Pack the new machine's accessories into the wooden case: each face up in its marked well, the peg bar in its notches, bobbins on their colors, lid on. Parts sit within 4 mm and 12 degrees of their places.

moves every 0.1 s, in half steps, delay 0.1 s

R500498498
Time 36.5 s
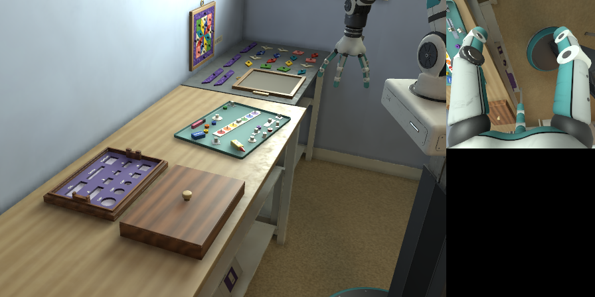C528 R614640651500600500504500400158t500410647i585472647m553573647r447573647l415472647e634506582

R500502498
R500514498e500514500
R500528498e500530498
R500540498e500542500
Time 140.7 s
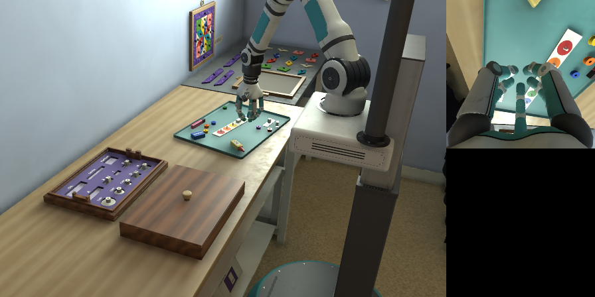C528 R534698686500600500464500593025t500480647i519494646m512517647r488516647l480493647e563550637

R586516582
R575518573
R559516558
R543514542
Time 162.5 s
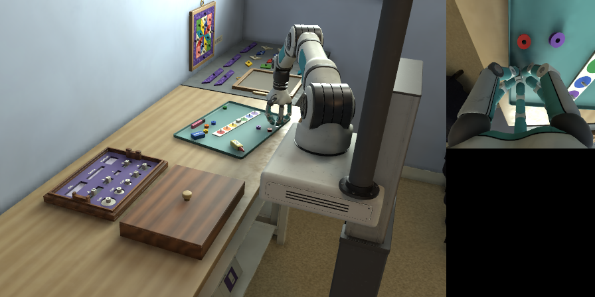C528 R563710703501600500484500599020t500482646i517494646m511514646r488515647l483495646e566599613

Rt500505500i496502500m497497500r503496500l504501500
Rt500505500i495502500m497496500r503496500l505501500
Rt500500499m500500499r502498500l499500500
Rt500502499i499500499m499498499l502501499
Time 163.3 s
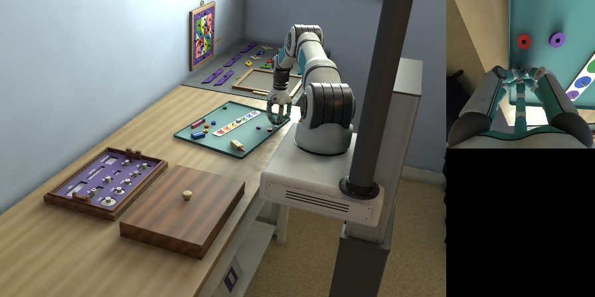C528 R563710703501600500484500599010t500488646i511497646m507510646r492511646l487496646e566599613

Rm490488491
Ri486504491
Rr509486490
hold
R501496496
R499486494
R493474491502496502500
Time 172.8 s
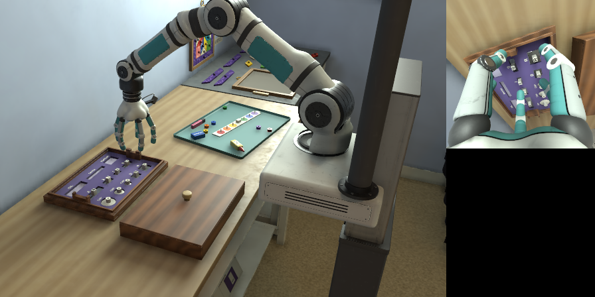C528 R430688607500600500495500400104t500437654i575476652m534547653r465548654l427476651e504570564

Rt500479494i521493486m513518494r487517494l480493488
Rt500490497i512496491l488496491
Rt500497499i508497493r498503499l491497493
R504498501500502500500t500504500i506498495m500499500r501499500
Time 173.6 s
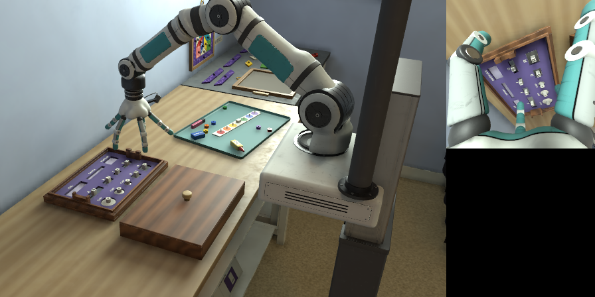C528 R432686608500600500484500401148t500418647i613463629m548566647r451566647l388464630e505568564

R549494525500562500500t500507500m494492500r506492500
R559498528500574500500t500506500m494492500r506492500
R566502531500584500500t500506500m494491500r506491500
R570504532500590500500t500506500m494491500r507491500
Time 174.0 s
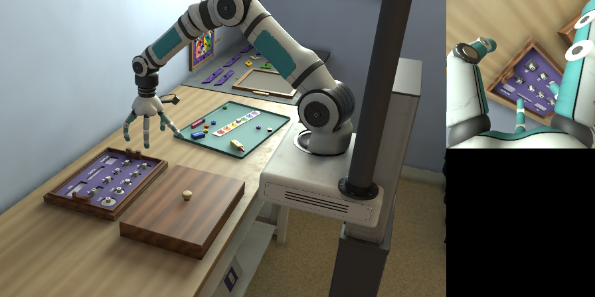C528 R443686614500600500439500421125t500428647i613463629m541556647r459556647l388464630e510564566

R572506534500592500500t500507500m494491500r507491500
R572508534500592500500t500508500m493491500r507491500
R572508534500592498500t500508500m493491500r507491500
R572510532500592498500t500508500m493491500r507491500
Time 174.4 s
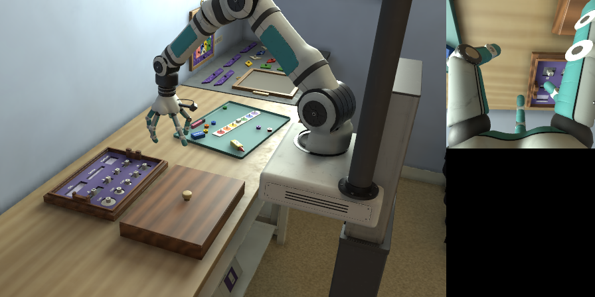C528 R458688621500600500402500480100t500437647i613463629m533545647r467545647l388464630e517560570

R572510534500592500500t500508500m493491500r507491500
R572512534500592500500t500508500m493490500r507490500
R572512534500592500500t500509500m493490500r507490500
R572512532500594500500t500510500m493490500r507490500
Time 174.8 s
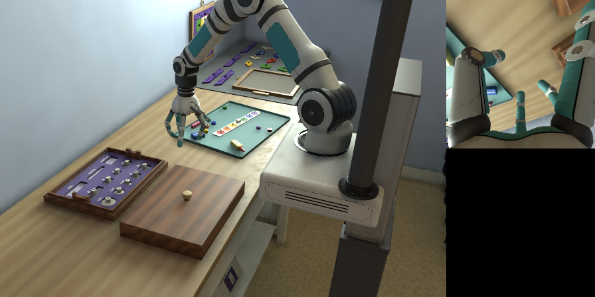C528 R474690629500600500412500548075t500447647i613463629m525534647r476534647l388464630e524558574

R572512532500594500500t500511500m493490500r507490500
R572514534500592500500t500511500m497496500r503495500
R572516532500592498500t500511500m497496500r503496500
R572516534500592498500t500511500
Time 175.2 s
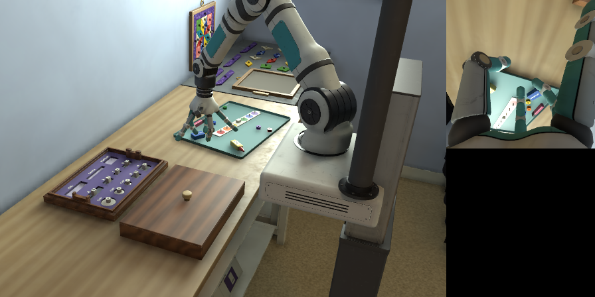C528 R490694636500600500466500594051t500461647i613463629m518525647r482525647l388464630e530557579

R570516534500592500500t500501499m499498499r501498499
R570518532500592500500t500503498i499501501m497495498r503495498l501500501
R571520530502590498500t500503500i500500499m499499500r500499500l499500499
R569522530502588498500t500503501i501500499l499500499
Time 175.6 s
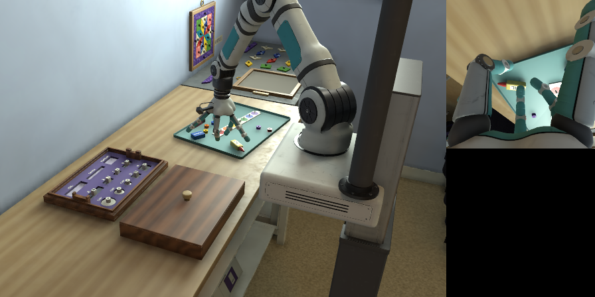C528 R505698644500600500535500594041t500467645i612464630m516521646r484521646l388464630e536558584

R561520526500578500500t500502501r499502501
R549518523500564500500m500499500r501500500
R538516517500548500500t500504498i497501503m498497498r503497498l501500500
R527514512502534500500t500502500i499500501m501501500r500501500l499499498
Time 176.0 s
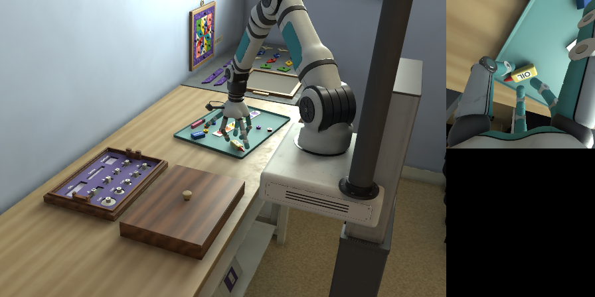C528 R517703650500600499579500562040t500470646i613463629m516522646r484522646l389464631e542561590

R517510506502522500500l497499497
R510508499500512498500m501502501r498502501l496499496
R504504499
Rl496499496
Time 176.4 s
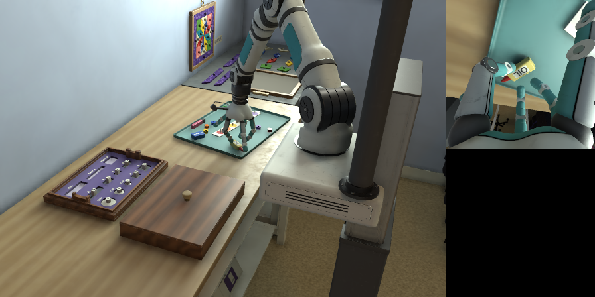C528 R521705651500600500587500549039t500472646i612463629m516522646r484522646l390465632e543563592

Rl496498496
hold
hold
hold
hold
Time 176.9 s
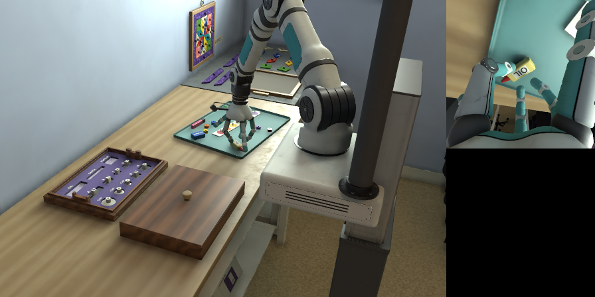C528 R521706651501600500587500549040t500472646i613463629m516522647r484522646l389463630e543563592

R501496496
hold
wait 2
R503508496
R503518496
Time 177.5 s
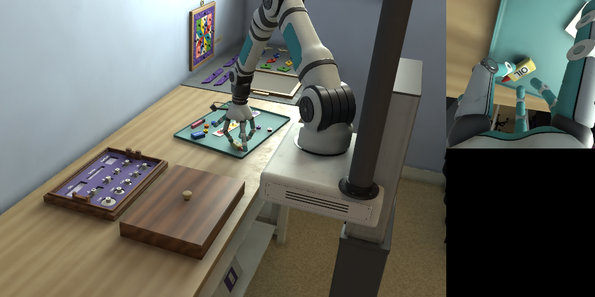C528 R520705651501600500587500549040t500472646i613463629m516522647r484522646l389463630e543563592

R501518496
R500514498
R500512498
R502508498
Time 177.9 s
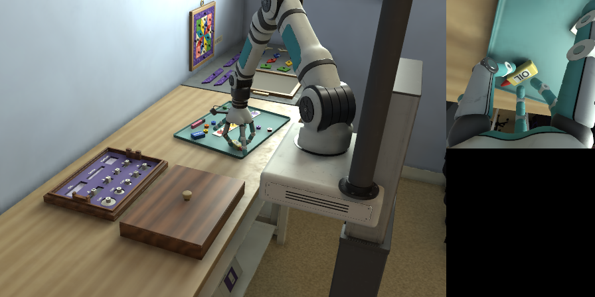C528 R520709651501600500587500549040t500472646i613463629m516522647r484522646l389463630e543566593

R503502496502500502500
hold
hold
Rt500501500m499499500r501499500l499500499
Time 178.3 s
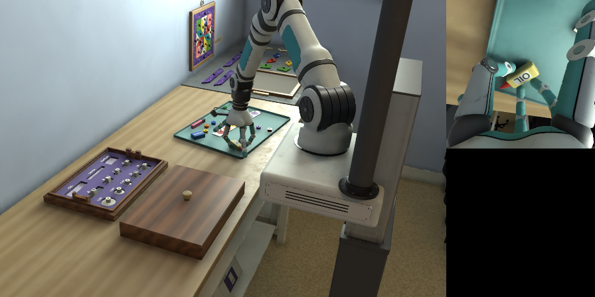C528 R521711651500600500587500549040t500472646i613463629m516522647r484522646l389463630e543566594

Rt500505500m497496500r503496500
hold
Rt500505500m497496500r503496500
Rt500505500m497496500r503496500
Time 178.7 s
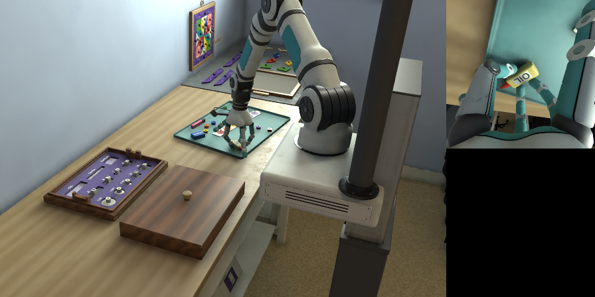C528 R520711651500600500587500549031t500476646i613463629m514519647r486519647l390464632e543566594

Rt500505500m497496500r503496500
Rt500501499m499499499r501499499
Rt500504497i499500501m498496497r502496497
Rt500509495i496501504m496493496r504493496l501501501
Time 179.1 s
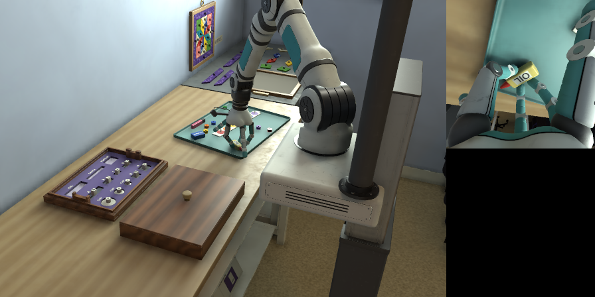C528 R521711651500600500587500549027t500478647i613463629m512518647r487518647l390464632e543566594

Rt500511494i494502505m495492495r505492495l505502504
Ri493502506r505493496l507502505
Rt500510495i494502505l506502504
Ri494502505
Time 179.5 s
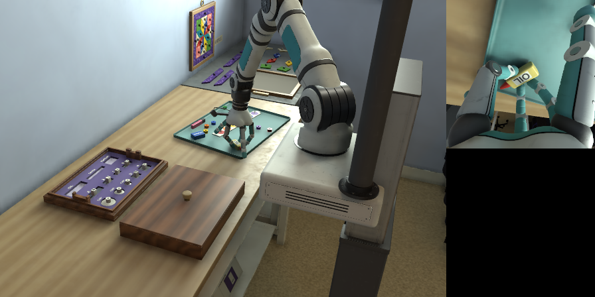C528 R520711651500600500587500549025t500479646i606465635m512517646r488517646l399467639e543566594

Ri494502505l499500500
hold
R500496498
R497484495500498500500r503492496l500500499
